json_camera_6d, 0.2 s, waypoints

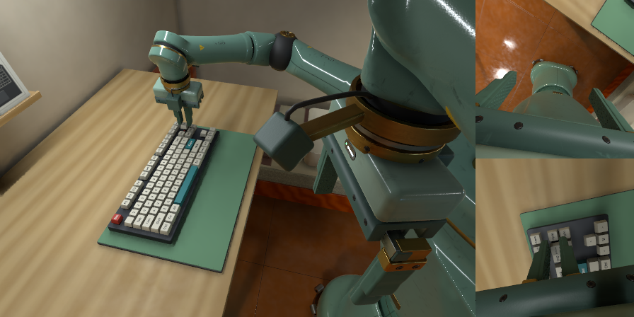R -144 -105 796, 1 59 80, 98 16 -12, 15. L 102 70 286, -3 73 69, -8 -69 72, 110. Base. Camera 537, 3 -73 -69
{"right": {"position": [-0.144, -0.105, 0.796], "rotation": [0.201, -0.789, 0.580, 0.979, 0.158, -0.125], "gripper": 0.015}, "left": {"position": [0.102, 0.070, 0.286], "rotation": [-0.997, 0.032, -0.075, -0.077, -0.685, 0.724], "gripper": 0.110}, "base": [0.000, 0.000, 0.000]}

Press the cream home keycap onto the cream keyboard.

{"right": {"position": [-0.145, -0.104, 0.798], "rotation": [0.223, -0.787, 0.576, 0.975, 0.175, -0.137], "gripper": 0.013}, "left": {"position": [0.102, 0.071, 0.286], "rotation": [-0.997, 0.032, -0.075, -0.077, -0.685, 0.724], "gripper": 0.110}, "base": [0.000, 0.000, 0.000]}
